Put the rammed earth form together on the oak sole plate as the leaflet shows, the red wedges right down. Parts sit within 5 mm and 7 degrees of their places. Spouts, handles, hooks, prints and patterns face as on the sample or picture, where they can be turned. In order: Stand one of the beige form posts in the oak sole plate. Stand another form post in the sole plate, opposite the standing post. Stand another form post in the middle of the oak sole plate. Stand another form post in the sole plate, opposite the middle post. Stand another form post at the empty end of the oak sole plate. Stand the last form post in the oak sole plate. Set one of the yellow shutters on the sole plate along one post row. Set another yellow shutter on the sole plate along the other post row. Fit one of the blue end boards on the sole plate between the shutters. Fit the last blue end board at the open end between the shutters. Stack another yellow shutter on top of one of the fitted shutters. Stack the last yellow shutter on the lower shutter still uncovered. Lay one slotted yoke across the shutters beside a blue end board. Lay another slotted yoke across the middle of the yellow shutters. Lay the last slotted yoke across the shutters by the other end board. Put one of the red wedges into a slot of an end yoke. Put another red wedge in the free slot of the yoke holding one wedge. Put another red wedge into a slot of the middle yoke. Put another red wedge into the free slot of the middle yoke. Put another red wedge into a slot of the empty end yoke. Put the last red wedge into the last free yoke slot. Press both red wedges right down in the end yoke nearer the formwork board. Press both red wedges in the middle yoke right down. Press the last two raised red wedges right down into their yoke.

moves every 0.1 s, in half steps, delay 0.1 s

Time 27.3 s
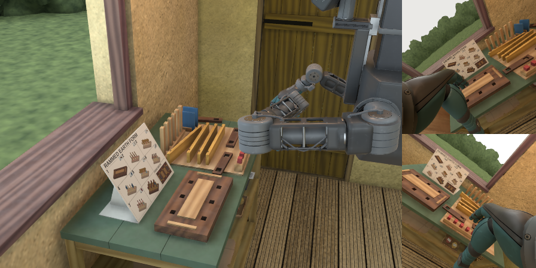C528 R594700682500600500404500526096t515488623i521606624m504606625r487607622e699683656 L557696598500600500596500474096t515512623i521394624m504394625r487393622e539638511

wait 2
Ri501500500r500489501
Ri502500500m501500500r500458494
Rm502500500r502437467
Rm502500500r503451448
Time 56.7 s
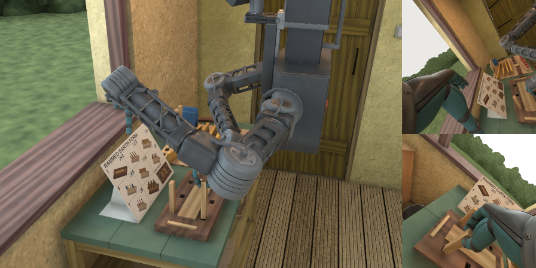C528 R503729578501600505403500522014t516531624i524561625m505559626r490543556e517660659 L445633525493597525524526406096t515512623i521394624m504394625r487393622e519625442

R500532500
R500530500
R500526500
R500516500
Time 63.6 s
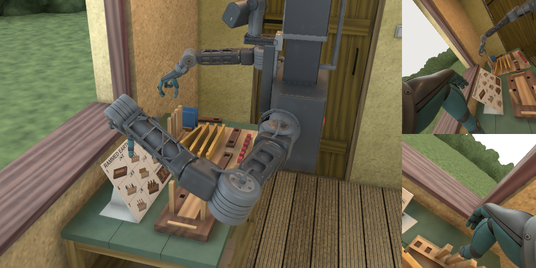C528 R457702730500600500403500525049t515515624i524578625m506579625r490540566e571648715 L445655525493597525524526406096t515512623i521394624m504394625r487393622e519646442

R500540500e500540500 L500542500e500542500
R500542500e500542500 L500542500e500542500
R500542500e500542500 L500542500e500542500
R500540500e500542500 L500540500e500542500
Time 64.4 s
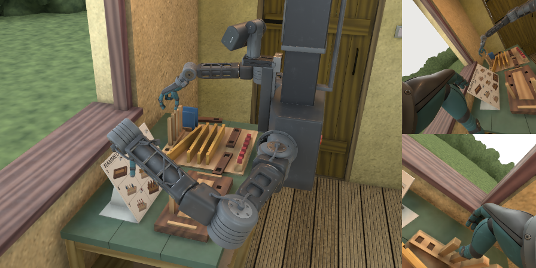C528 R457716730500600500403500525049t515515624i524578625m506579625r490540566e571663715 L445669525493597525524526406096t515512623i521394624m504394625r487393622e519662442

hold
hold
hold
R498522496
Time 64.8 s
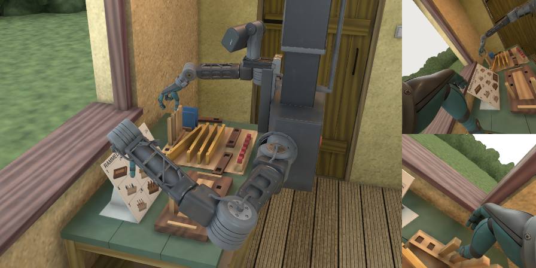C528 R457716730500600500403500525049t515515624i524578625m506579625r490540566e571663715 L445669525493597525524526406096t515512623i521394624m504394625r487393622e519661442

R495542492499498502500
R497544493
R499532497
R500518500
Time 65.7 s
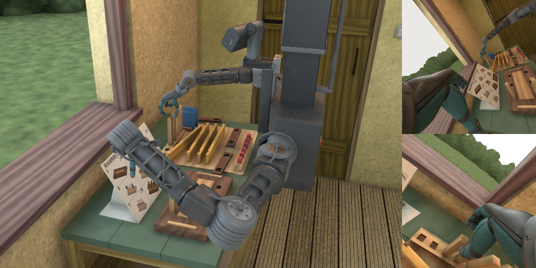C528 R457725729499600499403500524048t515515624i524578625m506578625r490540566e570666715 L445669525493597525524526406096t515512623i521394624m504394625r487393622e519661442

R503526502499500497500
R503536502t500505500i500495500m500496500
R500534500t500504500i500495500m500496500
R500530500t500504500i500495500m500496500
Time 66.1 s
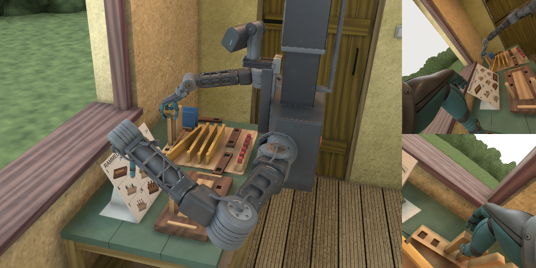C528 R457731729501600499403501524037t515520624i524572625m506573625r490540566e570668714 L445669525493597525524526406096t515512623i521394624m504394625r487393622e519661442

R500520500t500504500i500495500m500496500
R500512500t500504500i500495500m500496500
Rt500504500i500495500m500496500
Rt499504500i500495500m500496500
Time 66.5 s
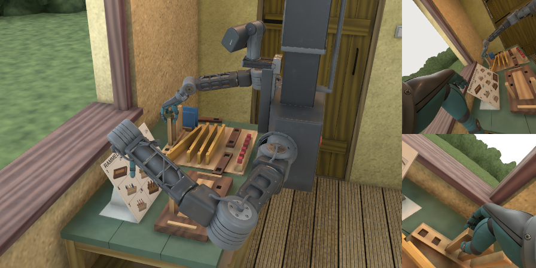C528 R457734729501600499403501524026t516525624i524565625m506568625r490540566e569668714 L445669525493597525524526406096t515512623i521394624m504394625r487393622e519661442

Rt499504500i500495500m500496500
Rt500504500i500495500m500496500
Rt500504500i500495500m500496500
Rt500499500i500499500m500496500
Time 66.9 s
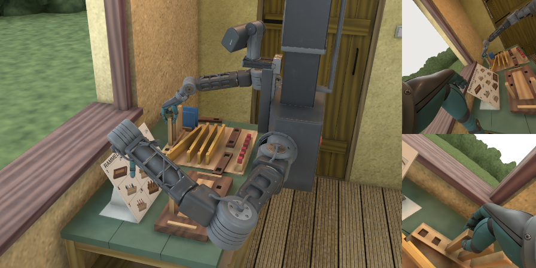C528 R457734729501600499403501524018t515529625i524560626m506562625r490540566e569668714 L445669525493597525524526406096t515512623i521394624m504394625r487393622e519661442

Rt500499500m500496501
Rm500498500
R500488500t501511497i499494498m500498498
R500468500t502520494i498490497m500494496r500500497
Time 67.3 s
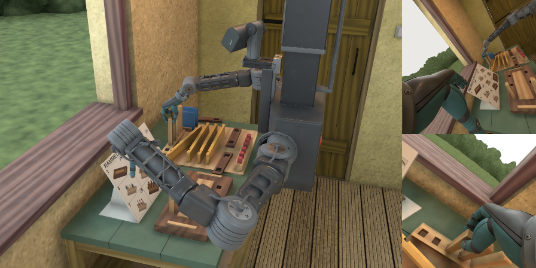C528 R457733729501600499403501524017t515528624i524560625m506560625r490540566e569668714 L445669525493597525524526406096t515512623i521394624m504394625r487393622e519661442

R500446500t502525492i498488496m499491496
R501436498i498488496m499490496r500500497
R503434481r500500497e511476502 Le499500502
R509438449i497487495m500490495
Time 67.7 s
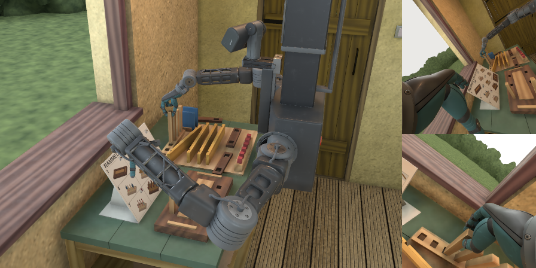C528 R458721728501600499403501524014t514531624i524559626m506561625r490540562e571665715 L445669525493597525524526406096t515512623i521394624m504394625r487393622e519661442

R513448420r500500497
R516464401
R517476392t504522492r500501497
R519484389500502500500
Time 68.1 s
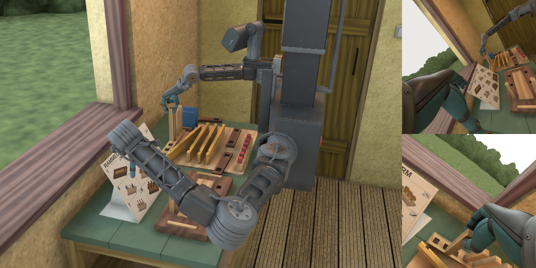C528 R461712708500600500403501524014t514530624i523559625m507560625r490541558e575662715 L445669525493597525524526406096t515512623i521394624m504394625r487393622e519661442

R519492389
R519496389r500501499e496494500
R518500388497500501500e483488496
R518502388
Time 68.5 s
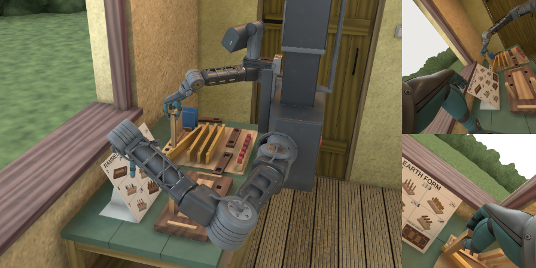C528 R466711685500600499403500526014t515530624i523559625m507560625r490542557e574661715 L445669525493597525524526406096t515512623i521394624m504394625r487393622e519661442

R518506388498502499500r500501499
R519508389
R519508386
R518510388
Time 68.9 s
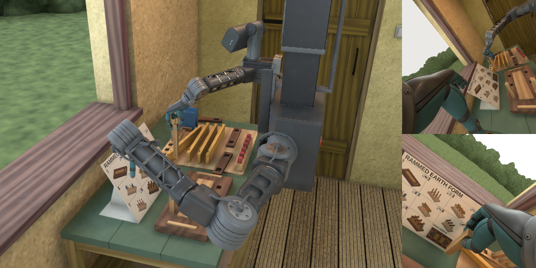C528 R470713661500600499404500527014t515530624i523559625m507560625r490543556e566661713 L445669525493597525524526406096t515512623i521394624m504394625r487393622e519661442

R518512388e436494480
R519514389500502500500e427494472
R519516389e424492467
R519520389
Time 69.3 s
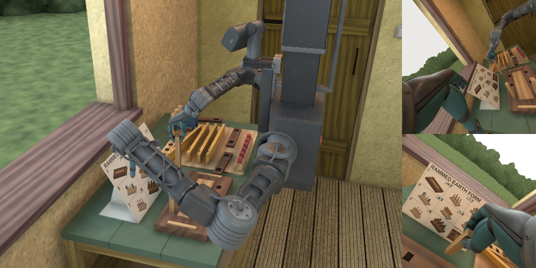C528 R475716638500600499404500527014t515530624i523559625m507560625r490543556e551660707 L445669525493597525524526406096t515512623i521394624m504394625r487393622e519661442

R518520395
R516522405497500501500
R513524425
R508522451
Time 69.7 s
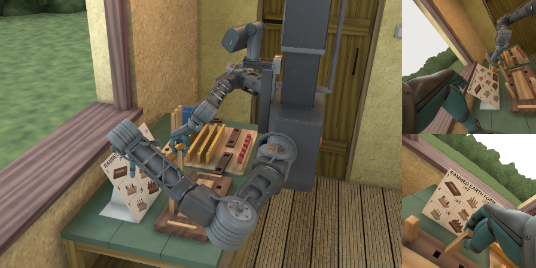C528 R479720618499600498404500528014t515530624i523559625m507560625r490543556e536662698 L445669525493597525524526406096t515512623i521394624m504394625r487393622e519662442

R505514474
R501506491
R501502498
Re500494500
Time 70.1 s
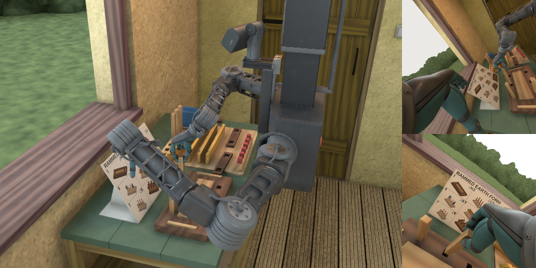C528 R479722614499600498404500528014t515530624i523559625m507560625r490543556e533663695 L445669525493597525524526406096t515512623i521394624m504394625r487393622e519662442

hold
hold
hold
hold
R499514502500506500500
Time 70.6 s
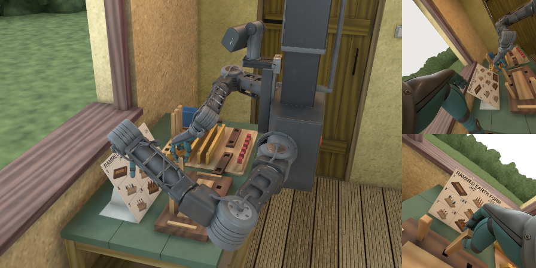C528 R479722614500600498404500528014t515530624i523559625m507560625r490543556e533663695 L445669525493597525524526406096t515512623i521394624m504394625r487393622e519661442

R498528503498510499500
R501532503
R501528503
R499528502
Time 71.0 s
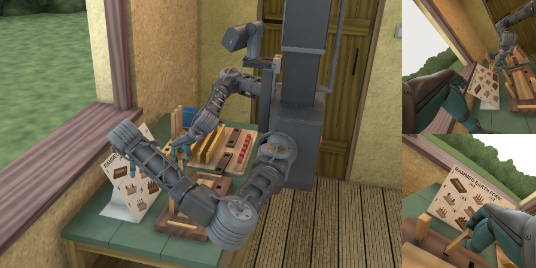C528 R479728615500600498405501532014t515530624i523559625m507560625r490543556e532666695 L445669525493597525524526406096t515512623i521394624m504394625r487393622e519661442

R500532500
R500532500e498510499
R500530500
R500516500
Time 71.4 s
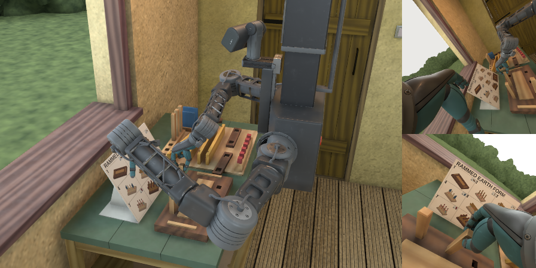C528 R479734615500600498405501532014t515530624i523559625m507560625r490543556e532669694 L445669525493597525524526406096t515512623i521394624m504394625r487393622e519661442

R500506500
hold
R500500500
hold
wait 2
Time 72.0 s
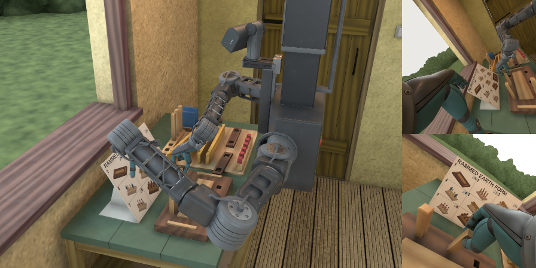C528 R479735615500600498405501532015t515530624i524560626m506561625r490543556e532669694 L445669525493597525524526406096t515512623i521394624m504394625r487393622e519661442

Rt502516495i499490497m499493497
Rt501506499i500497499m500497499
Rt500499500i500501500m500501500
Rt500497500i499503500m500503500
Rt500496500i500505500m500505500
Rt500484500i499519499m500517500r500498504
Rt500487500i500517500m500515500r500499505
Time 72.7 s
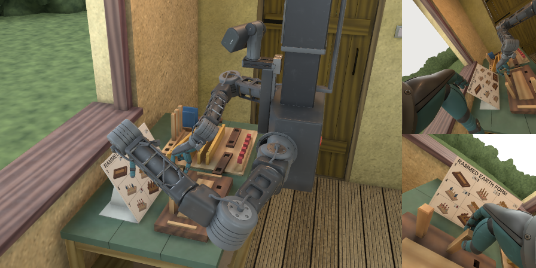C528 R479735615500600498405501532030t515523624i524568626m507569625r490542557e532669694 L445669525493597525524526406096t515512623i521394624m504394625r487393622e519661442

Rt500492500i500511500r500499505
Rm500503500r500499506
Rr500499505
R500496500
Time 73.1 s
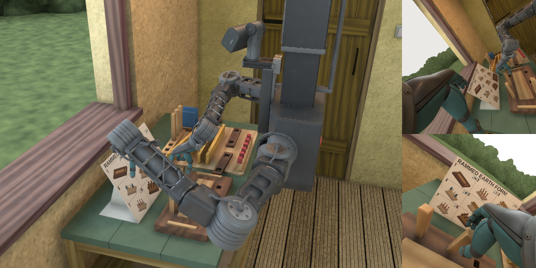C528 R479735615500600498405501532049t514515624i524579626m507579625r490541564e532669694 L445669525493597525524526406096t515512623i521394624m504394625r487393622e519661442

R500478500r500500502
R501456503
R497448515
R497452531
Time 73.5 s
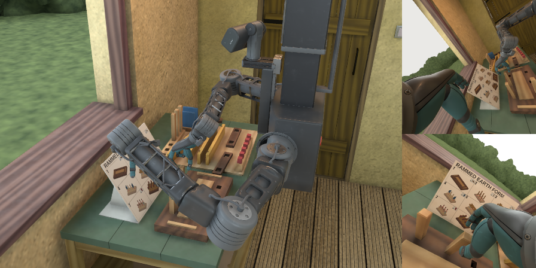C528 R479727617500600498405501532049t515515624i524579626m507579625r490541566e533666696 L445669525493597525524526406096t515512623i521394624m504394625r487393622e519661442

R493466562e551478540
R487476589e570482550
R487484606e582486553
R485486607500498500500
